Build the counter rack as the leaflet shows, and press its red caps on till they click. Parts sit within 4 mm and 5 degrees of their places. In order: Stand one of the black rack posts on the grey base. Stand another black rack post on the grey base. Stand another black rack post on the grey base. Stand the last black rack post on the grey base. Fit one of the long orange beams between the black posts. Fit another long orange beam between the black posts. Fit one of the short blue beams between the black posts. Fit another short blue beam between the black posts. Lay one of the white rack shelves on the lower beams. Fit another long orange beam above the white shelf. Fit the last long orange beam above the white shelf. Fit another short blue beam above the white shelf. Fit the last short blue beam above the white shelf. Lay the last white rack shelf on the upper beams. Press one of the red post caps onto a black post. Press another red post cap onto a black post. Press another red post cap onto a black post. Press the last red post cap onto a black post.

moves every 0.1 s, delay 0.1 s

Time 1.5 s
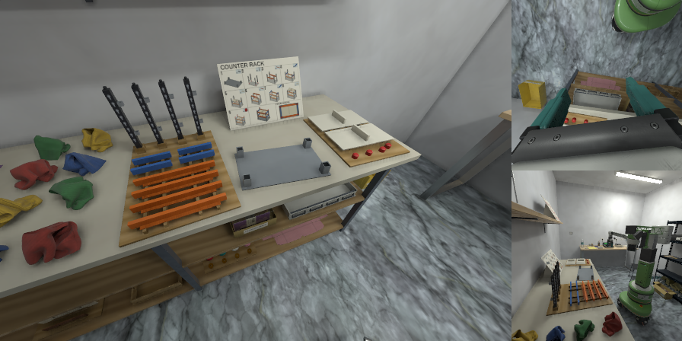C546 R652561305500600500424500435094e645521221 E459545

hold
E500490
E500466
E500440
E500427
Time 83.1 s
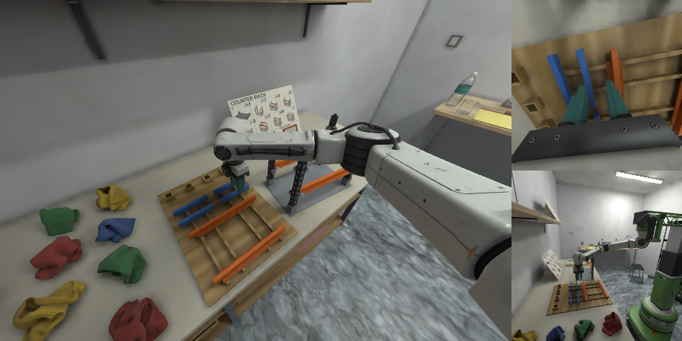C543 R481634362500600499561499421032e557563324 E463543

R494510507
R498503503
hold
hold
R501511500e499502499
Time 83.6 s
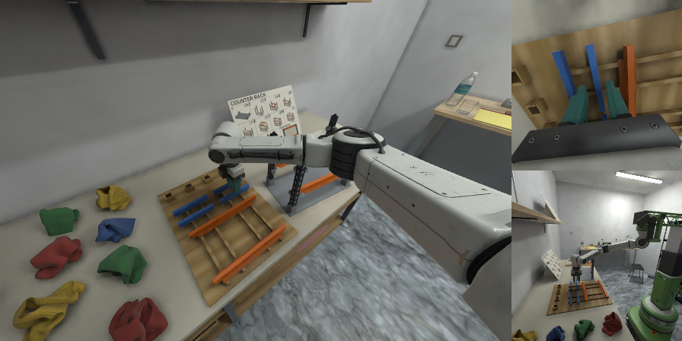C543 R479637364500600500561500421032e554564324 E463543

R501522499
R500524499
R500518500500500500468
R500510500
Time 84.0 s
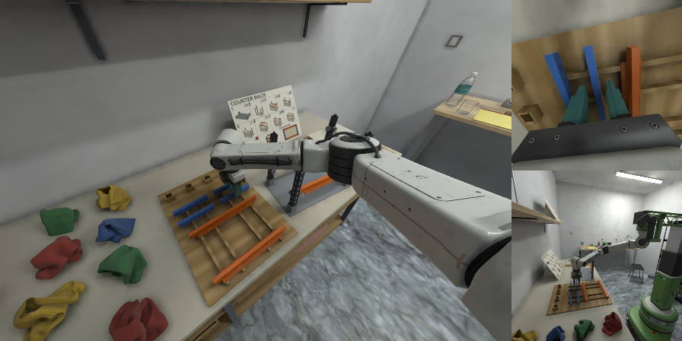C543 R479645364500600500561500421032e552568322 E463543

hold
hold
R501499500
hold
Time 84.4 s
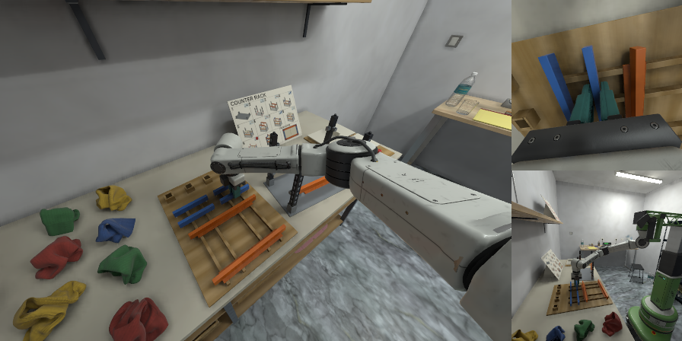C543 R479647364500600500561500421011e552569322 E463543

R500497500
R500487500
R501475500500501500500
R508469500500503500500
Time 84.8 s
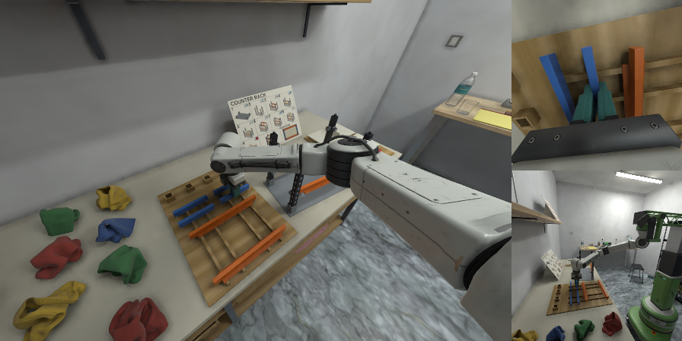C543 R479643364500600500561500421011e554567323 E463543

R515469499500505500500e521484505
R526465500500508500500e531482504
R535461500500511500500e538482502
R540459500500513500500e542482499
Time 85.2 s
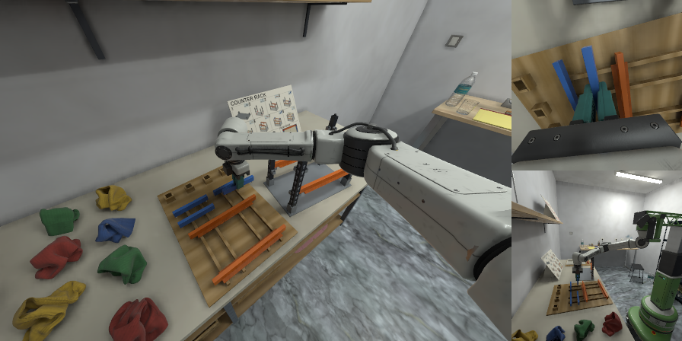C543 R488629364500600501553501415011e566560324 E463543

R541459499500514500500e541482497
R542461500500515500500e541483494
R544463501501516501500e541484492
R547467503501518500500e541486489
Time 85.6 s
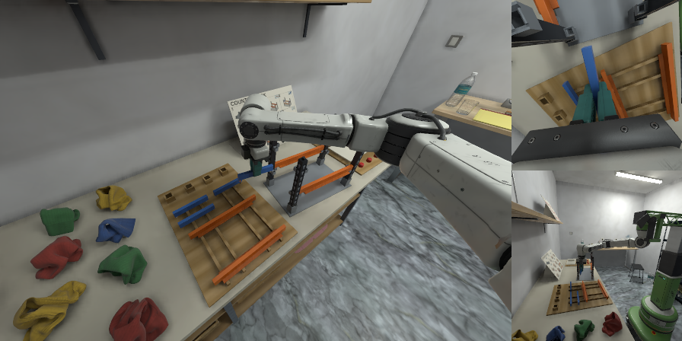C543 R505613364500600502534502406011e584553322 E463543

R550471504500520500500e539488487
R552480507500523500500e537492485
R555489510501525500500e536495483
R555498514502527500500e531501483
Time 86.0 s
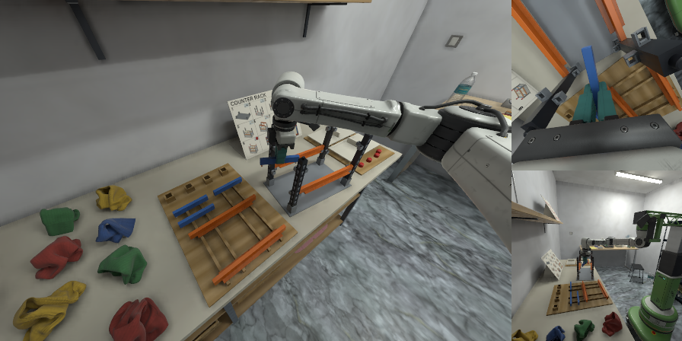C543 R527602366500600503503503400011e600549315 E463543

R554504518502529500500e526504484
R551509522501529499500e519505487
R550512526501529499500e512506491
R548513529502530499500e507506494
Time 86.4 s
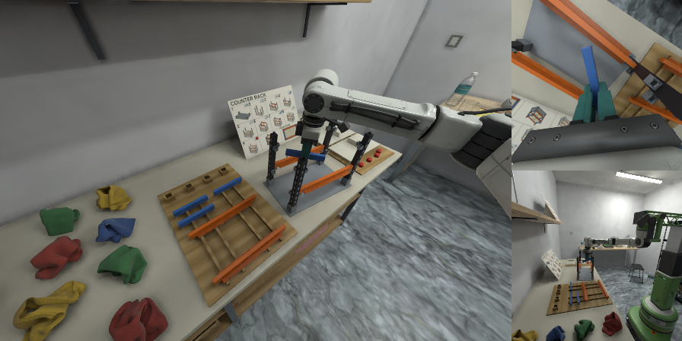C543 R549604374502600505462505407011e609551310 E463543

R546514530502530499500e503507496
R545516531502529499500e498507500
R544517531501528499500e493505504
R540516528501526498500
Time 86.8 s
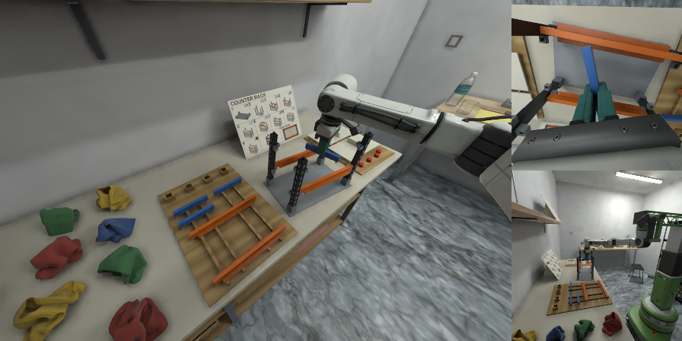C543 R569611387505600505427507432011e608554309 E463543

R534515524501522498500
R525515519501515499500
R519515513501508499500
R514516509501503499500
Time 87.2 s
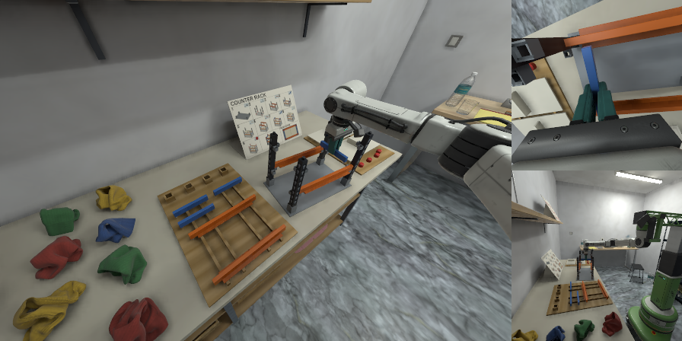C543 R582618396508600503411509456011e603556312 E463543

R512515507
R506510504
hold
hold
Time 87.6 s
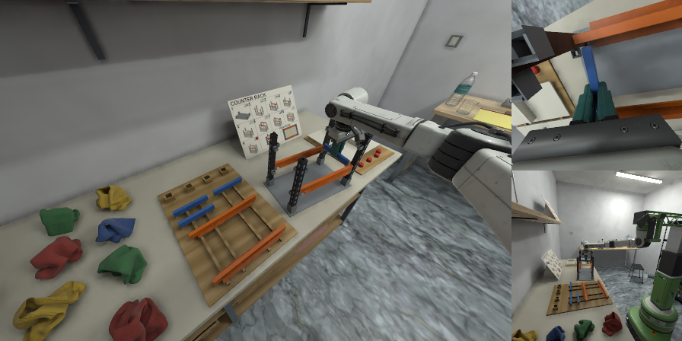C543 R587623398509600504410510457011e602558313 E463543

hold
R502499500500501500500
R503498501
R505499502
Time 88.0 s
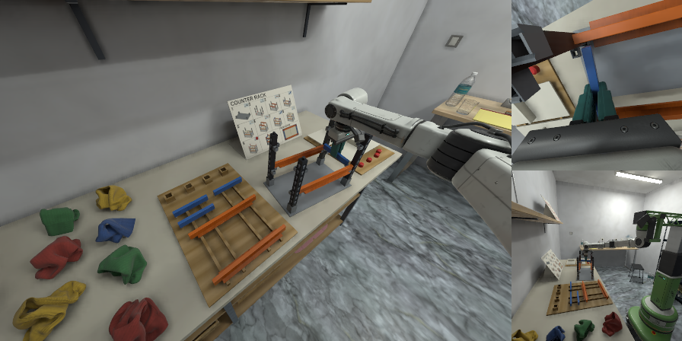C543 R587623398509600504410510458011e602558313 E463543

R505499503
R504499503
R502499504
R503500504
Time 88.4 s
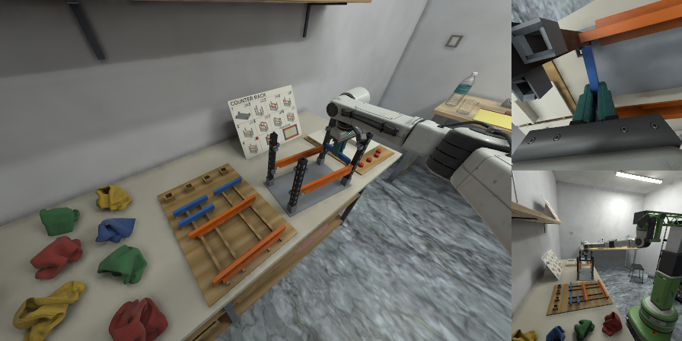C543 R589623400509600504410510458011e601558313 E463543

R505500504
R507500503500497500500
R507501502500495500500
R505502501500496500500
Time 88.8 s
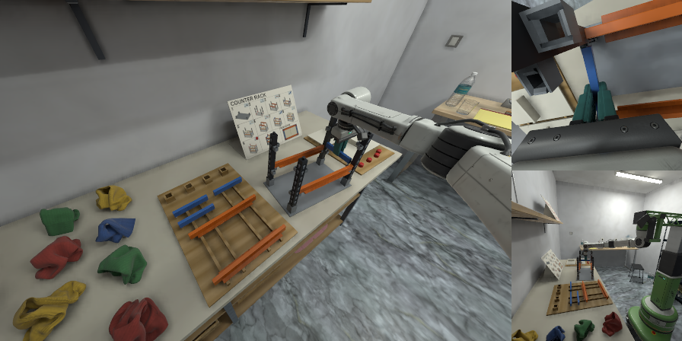C543 R591623401509600504411509455011e600557314 E463543

R502504500
R500505500e500499499
R500506500
R500505500
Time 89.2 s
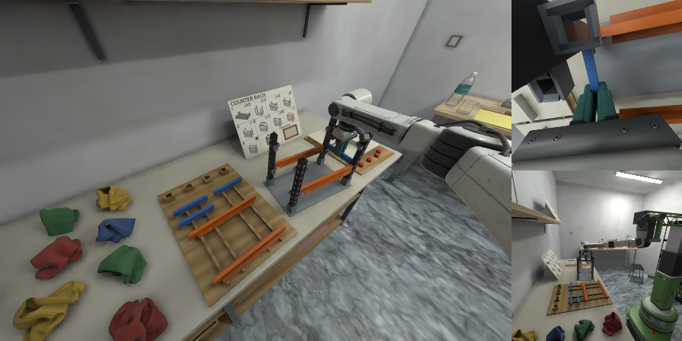C543 R592625401509600504412510453011e599557314 E463543

R500506499
R500505500
R501504500
R500502500
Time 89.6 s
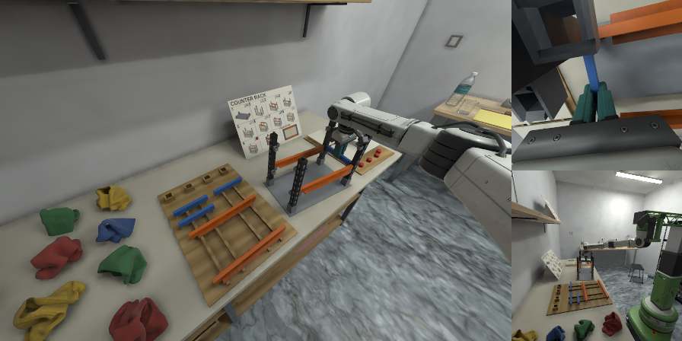C543 R592627401508600504412509453011e598559314 E463543

hold
hold
R500500500500500500515
hold
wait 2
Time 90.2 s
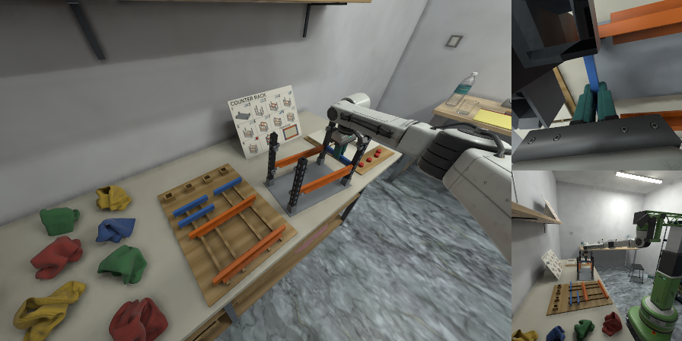C543 R592628401508600504412509453018e598559314 E463543

hold
hold
R500498500
R500492500
R500485499
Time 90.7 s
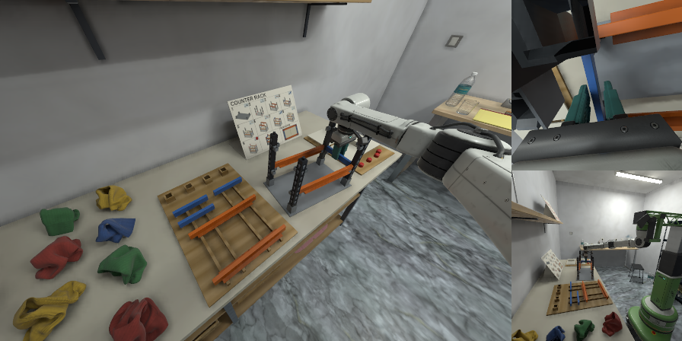C543 R592627401508600504412509453026e599558314 E463543

R498482498
R495484497
R489487495
R485489492
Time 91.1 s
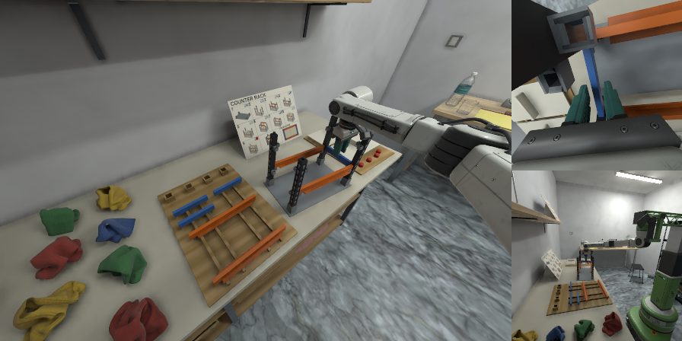C543 R590621401508600504412510453026e601556313 E463543

R481486489e509494496
R479483487500500500506e510492496
R473479482e511493494
R467478475e512495493
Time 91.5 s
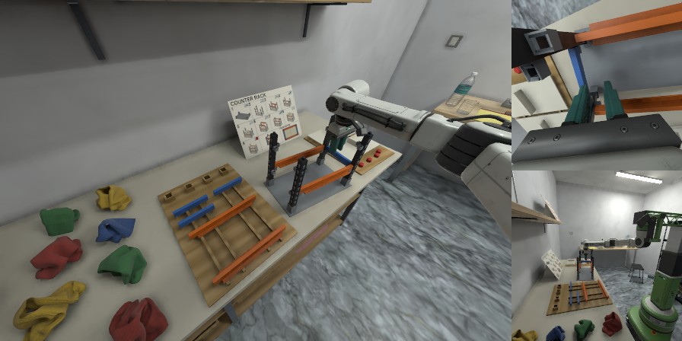C543 R582614396509599505412510453026e606553311 E463543

R462478470e511495493
R459481467e507497496
R455484468499503501500e500500500
R452486470499506501500e493500505
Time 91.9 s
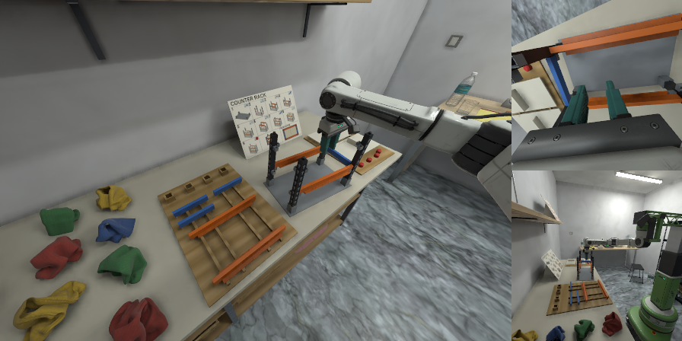C543 R565606383509599505412510454032e609552309 E463543

R449488474499509501500e486501509
R447490479499512501500e480492514
R446492483499515501500e476483517
R445494486499517501500e470489518
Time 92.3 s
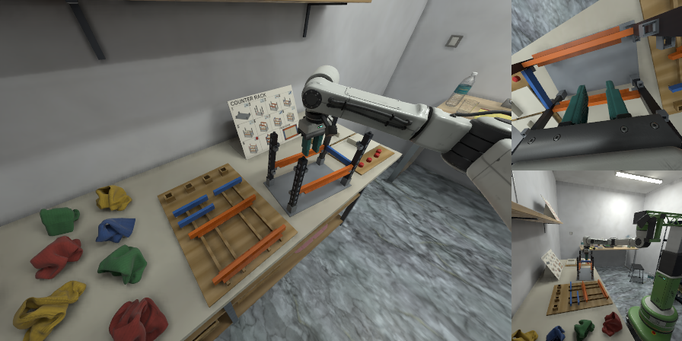C543 R544601373508600503406509467032e601549315 E463543

R444498489500519502500e466500517
R443502491500521502500e462504516
R444509494500523502500e458508515
R445515498500525502500e457511512
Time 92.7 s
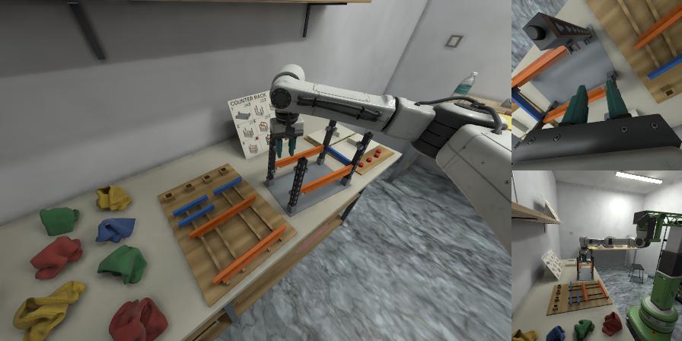C543 R520601369507600500400507496032e585550322 E463543

R447523501500526503500e458513509
R450527502501526503500e457516507
R453532505501527502500
R455535507501527502500
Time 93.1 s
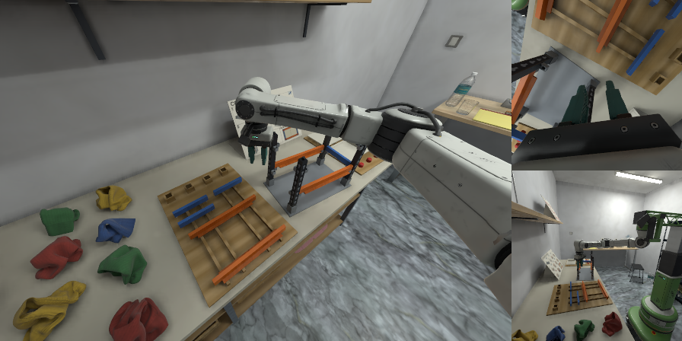C543 R498611370504600498406504533032e566556325 E463543

R457537508502526502500
R459538508502526502500
R463536508502524502500
R469533507502520501500
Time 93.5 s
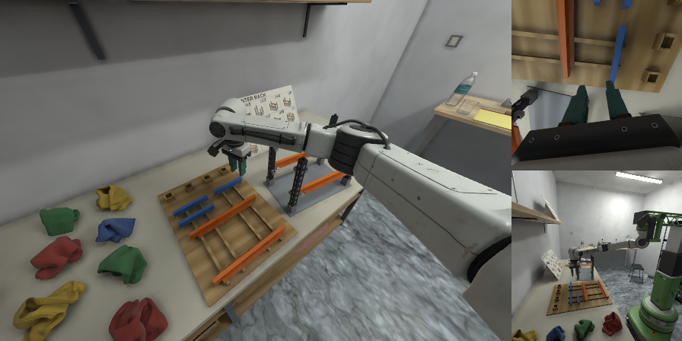C543 R480627373501600499425502566032e547565323 E463543

R478526506502514501500
R486519504501509501500
R494509503
hold
